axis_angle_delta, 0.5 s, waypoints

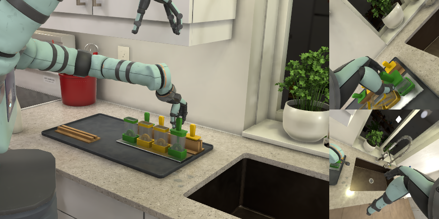R 404 13 463, 0 0 -100, 100 0 0, 81, tips 13 -10 103, 18 89 104, 3 90 105. L 555 290 126, 2 2 -100, -79 -61 -3, 20, tips 13 -16 104, 12 -62 105, 5 -36 61. Base. Camera 174 -921 563, 25 92 -29, 97 -26 2

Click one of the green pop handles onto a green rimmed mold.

right position: 0.1 0.1 -0.1; rotation: -0.13 0.99 0.00 0.1
left position: 0.1 0.1 1.1; rotation: -0.61 0.79 0.03 0.2; gripper: 2.1; thumb: 0.0 0.1 0.0; index: 0.0 0.0 0.0; middle: 0.0 -0.1 0.5
base: 0.0 0.0 0.0
